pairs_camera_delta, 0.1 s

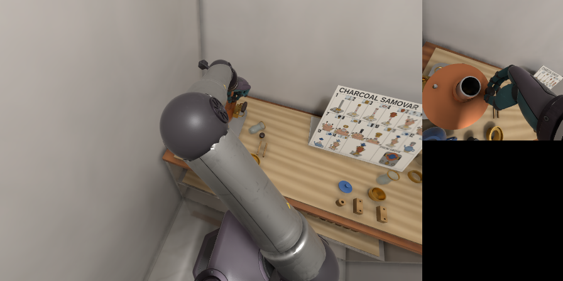R 93 -175 808, 0 51 86, 68 -63 38, 19, tips 19 29 124, 23 63 125, 5 62 125, -10 43 56, -22 41 51. Base. Camera 858, 0 -51 -86

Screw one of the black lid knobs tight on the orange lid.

position x=+0 y=-1 z=+0 rotation rx=+0.1 ry=+0.1 rz=+0.2 grip=+3 thumb thumb_x=+1 thumb_y=-3 thumb_z=+0 index index_x=+0 index_y=+3 index_z=+0 middle middle_x=+0 middle_y=+3 middle_z=+0 ring ring_x=+0 ring_y=+0 ring_z=+0 little little_x=+0 little_y=+0 little_z=+0 | base forward=+0 left=+0 turn_left=+0.0
